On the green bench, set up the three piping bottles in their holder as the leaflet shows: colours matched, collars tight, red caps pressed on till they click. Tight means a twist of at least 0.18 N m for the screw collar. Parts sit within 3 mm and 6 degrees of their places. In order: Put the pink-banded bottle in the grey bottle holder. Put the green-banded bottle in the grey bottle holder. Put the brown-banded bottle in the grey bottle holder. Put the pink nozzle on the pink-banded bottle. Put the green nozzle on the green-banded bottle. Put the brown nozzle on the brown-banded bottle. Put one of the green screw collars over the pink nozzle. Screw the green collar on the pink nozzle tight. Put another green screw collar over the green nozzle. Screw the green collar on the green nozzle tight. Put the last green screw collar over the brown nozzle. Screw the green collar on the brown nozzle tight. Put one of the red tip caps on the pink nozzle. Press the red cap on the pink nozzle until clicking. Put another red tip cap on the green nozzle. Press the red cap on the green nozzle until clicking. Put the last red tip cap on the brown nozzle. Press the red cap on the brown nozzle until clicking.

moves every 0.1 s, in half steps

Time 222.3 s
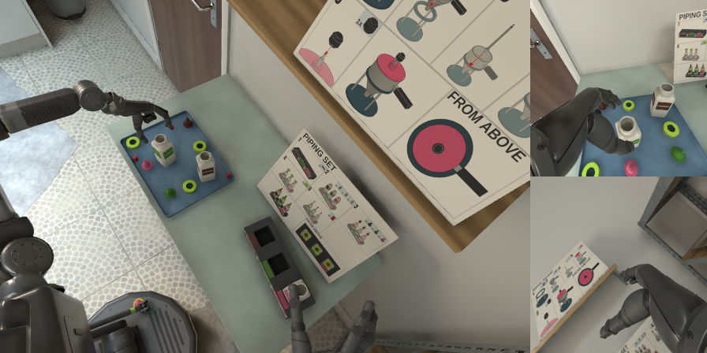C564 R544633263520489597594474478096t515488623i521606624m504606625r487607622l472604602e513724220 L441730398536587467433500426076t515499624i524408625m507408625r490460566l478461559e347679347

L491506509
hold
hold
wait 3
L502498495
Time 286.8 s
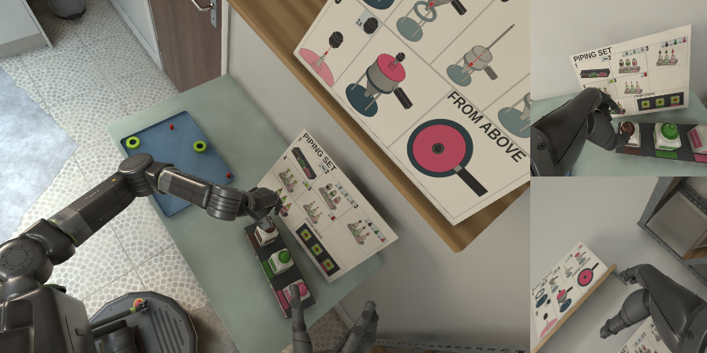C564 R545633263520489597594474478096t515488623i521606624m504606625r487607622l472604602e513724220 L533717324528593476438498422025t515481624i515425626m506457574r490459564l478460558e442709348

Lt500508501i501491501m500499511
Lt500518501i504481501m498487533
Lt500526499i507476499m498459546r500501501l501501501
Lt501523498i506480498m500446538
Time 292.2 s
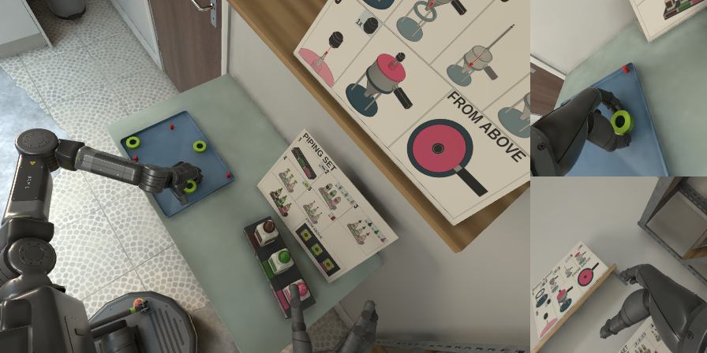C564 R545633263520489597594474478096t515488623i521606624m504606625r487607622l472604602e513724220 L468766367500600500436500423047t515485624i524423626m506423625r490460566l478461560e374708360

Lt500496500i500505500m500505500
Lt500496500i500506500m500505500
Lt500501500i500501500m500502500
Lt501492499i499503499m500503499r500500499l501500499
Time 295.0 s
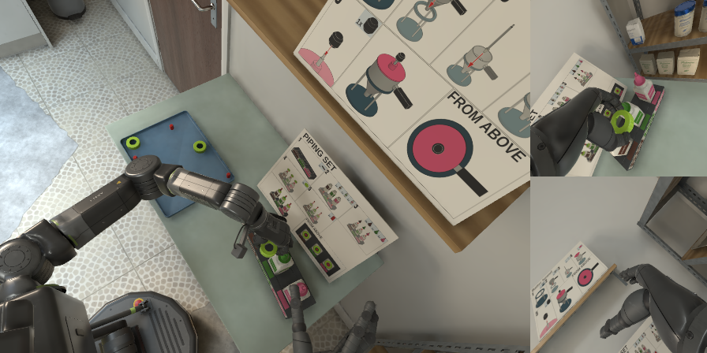C564 R545633263520489597594474478096t515488623i521606624m504606625r487607622l472604602e513724220 L534718302496599490402498517040t515482624i524426625m506427625r490458556l478458551e448705344

L578456419497534497500
L578458419497532497500
L578464419497532499500
L572478426497530499500
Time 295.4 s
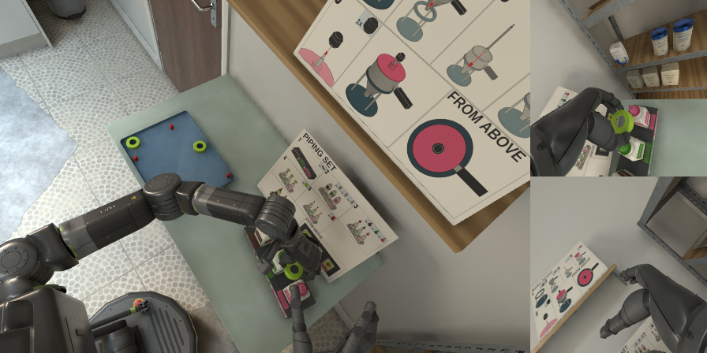C564 R545633263520489597594474478096t515488623i521606624m504606625r487607622l472604602e513724220 L550710286493599489408498539040t515482624i524426625m506427625r490458556l478458551e464697328

L561498435497526497500
L542526457497522497500
L522544477498516496500
L507534492499510498500
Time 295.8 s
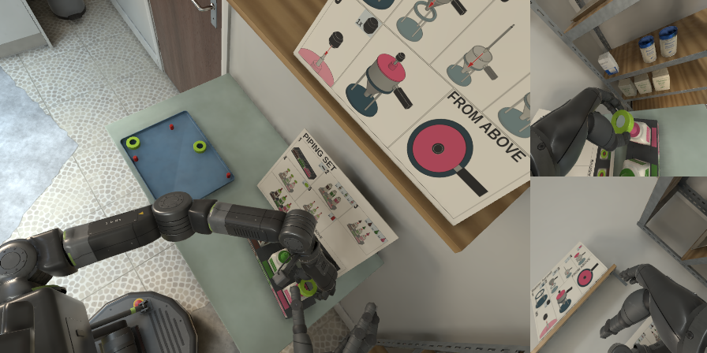C564 R545633263520488597594474478096t515488623i521606624m504606625r487607622l472604602e513724220 L558716279493599488414500551040t515482624i524426625m506427625r490458556l478458551e471694315

L499516498
hold
hold
hold
hold
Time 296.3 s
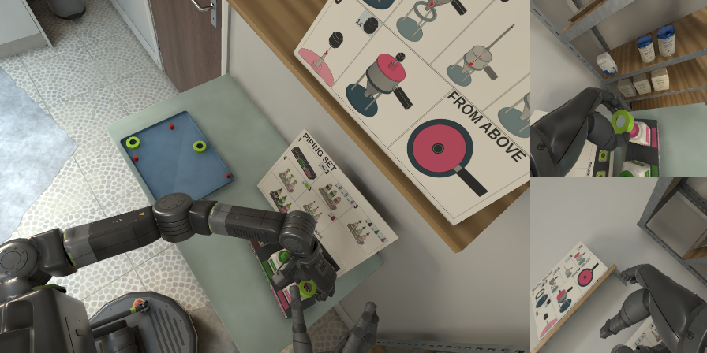C564 R545633263520489597594474478096t515488623i521606624m504606625r487607622l472604602e513724220 L558717278493599488415500552040t515482624i524426625m506427625r490458556l478458551e471696315

hold
L495498504
hold
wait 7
L497514499
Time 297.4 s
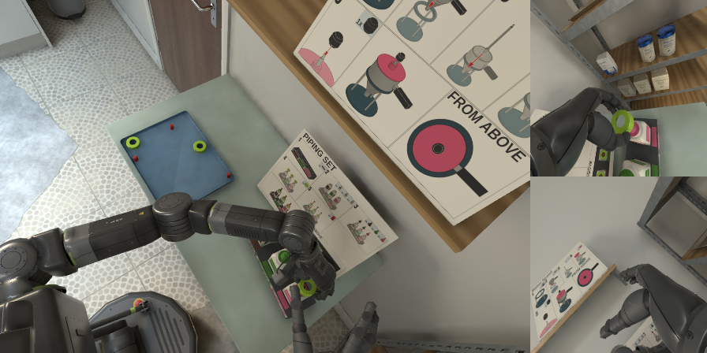C564 R545633263520489597594474478096t515488623i521606624m504606625r487607622l472604602e513724220 L558717279493599488415500552040t515482624i524426625m506427625r490458556l478458551e471696315

L497532499
L496550502
L498554501
L499550503
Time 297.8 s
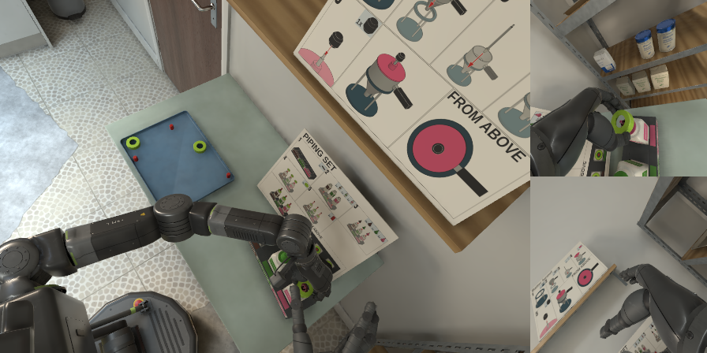C564 R545633263520489597594474478096t515488623i521606624m504606625r487607622l472604602e513724220 L558725279493599488415500552040t515482624i524426625m506427625r490458556l478458551e470701316

L499536503e497514503
L499522503
L498512501
L497506497
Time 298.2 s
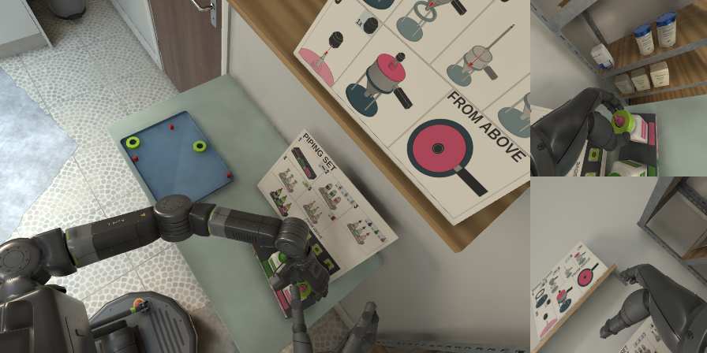C564 R545633263520489597594474478096t515488623i521606624m504606625r487607622l472604602e513724220 L558731279493599488415500552040t515482624i524426625m506427625r490458556l478458551e469704317

L493502494502500499500
L492500493507500497500
L493500494514500492500
L494500496517500488500
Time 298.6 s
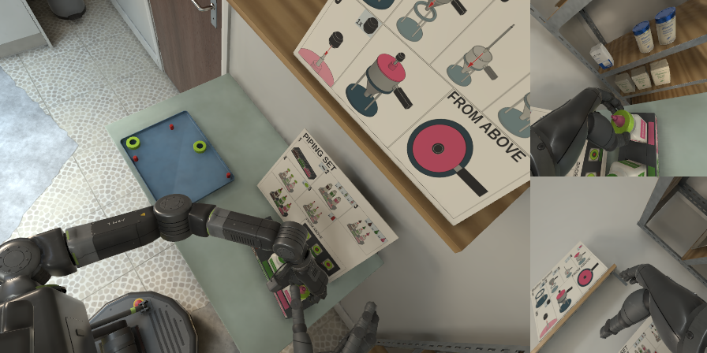C564 R545633263520489597594474478096t515488623i521606624m504606625r487607622l472604602e513724220 L558732278495600492415500552040t515482624i524426625m506427625r490458556l478458551e469705318

L496500500515500489500
L498502501510500493500
L498504501
hold
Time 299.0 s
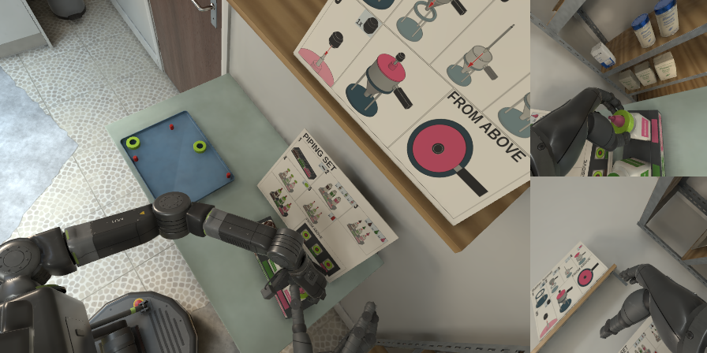C564 R545633263520489597594474478096t515488623i521606624m504606625r487607622l472604602e513724220 L558732279500600500415500552040t515482624i524426625m506427625r490458556l478458551e468705319

L498502501
hold
hold
hold
L498502501501528502500
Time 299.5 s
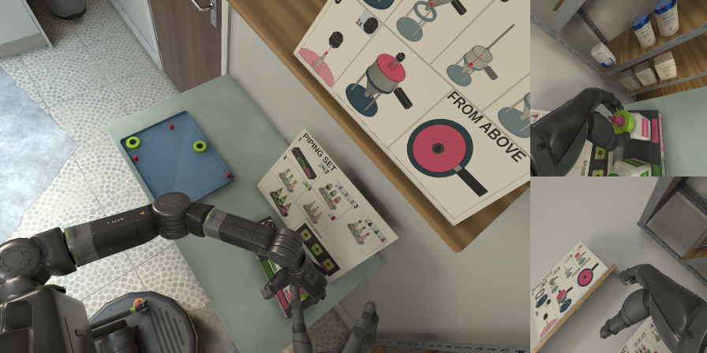C564 R545633263520489597594474478096t515488623i521606624m504606625r487607622l472604602e513724220 L558733279500600500415500553040t515482624i524426625m506427625r490458556l478458551e468705319

L498502501501558502500
L497504499500576500500e526464455
L497504499500574500500e529444443
L498502501500550500500
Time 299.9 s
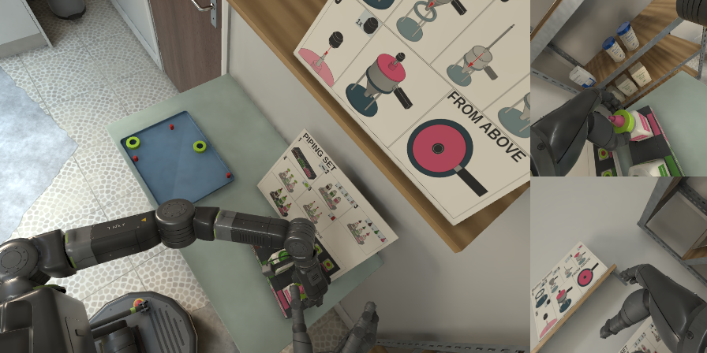C564 R545633263520489597594474478096t515488623i521606624m504606625r487607622l472604602e513724220 L558733279500600500447500585040t516482624i524426625m506427625r490458556l478458551e472699312

L498500501500524500500
hold
L496502502
hold
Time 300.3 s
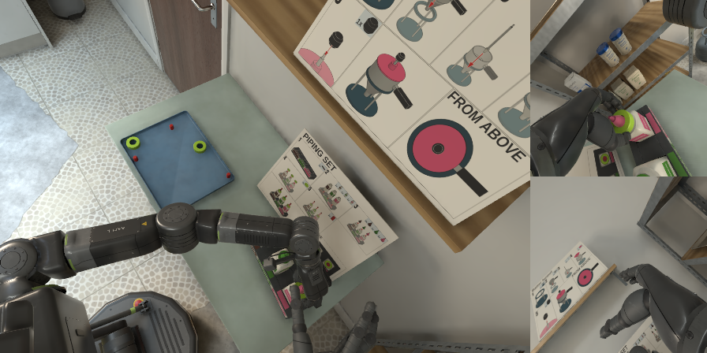C564 R545633263520489597594474478096t515488623i521606624m504606625r487607622l472604602e513724220 L558733279500600500452500588040t516482624i524426625m506427625r490458556l478458551e473696308

Lt500488498i499507499m500505499r500499500
Lt500499500i500501500m500501500r500499500
Lt500501500i500499500m500499500r500501500
L496500502500502500500t500501500i500498500m500498500r500501500e500490500
L499500503500490500500t500501500i500498500m500498500e493490519
L499496503500462500500t500502500i500497500m500497500
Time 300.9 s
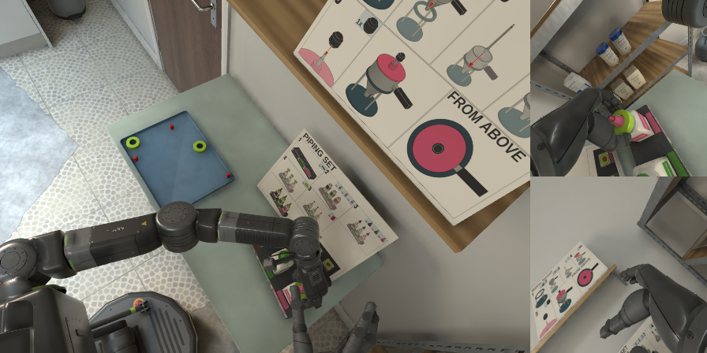C564 R545633263520489597594474478096t515488623i521606624m504606625r487607622l472604602e513724220 L558733279500600500451499587045t516485624i524424625m506425625r490458556l478458551e473695309

L496498500500438500500t500504500i500495500m500495500r500501502l500501501
L493498499499426498500t499502500m500495500r500501506l501502505
L493498499499418498500r500501505l500502504
L496498500499410498500i499499500l501502504
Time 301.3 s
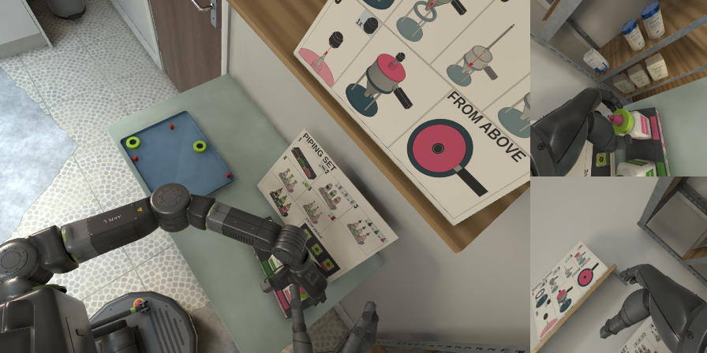C564 R545633263520489597594474478096t515488623i521606624m504606625r487607622l472604602e513724220 L558733279500600501418499557053t516487624i524420625m506420625r490460561l478460555e468696322

L497496499499402498500r500500502l501502503
L498498496497398499500r500500502
L498496496498396501500r500500502l500500502
L497498497498388501500r500500502
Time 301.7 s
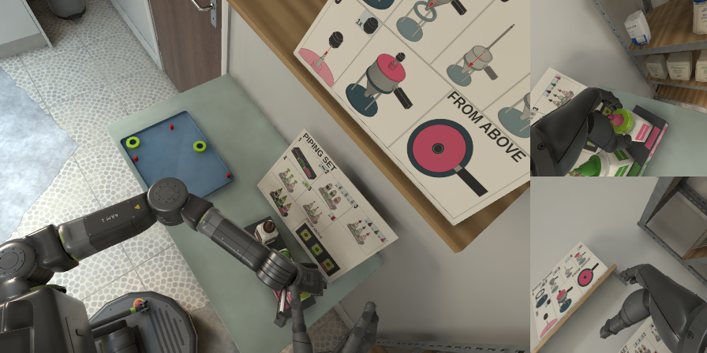C564 R545633263520489597594474478096t515488623i521606624m504606625r487607622l472604602e513724220 L557733279500600500400500494053t515487624i523419625m506419625r490460563l479462558e468692322

L497496499500382500500r500500502
L497498499502378499500r500500502l500500501
L499496498503392501500e535486388
L497498497501430502500
